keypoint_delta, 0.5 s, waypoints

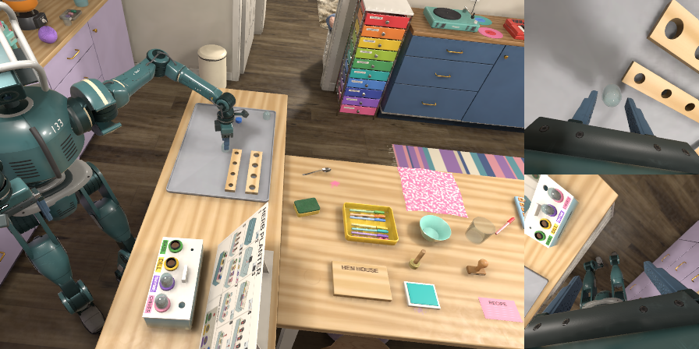R -491 706 460, 0 100 0, -67 0 -74, 110. L -84 1037 1161, -1 100 0, 20 0 -98, 50. Base. Camera 1084, 5 72 69, 100 -7 0

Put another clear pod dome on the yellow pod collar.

R500500500 L499523500501501500502501500 B500500500
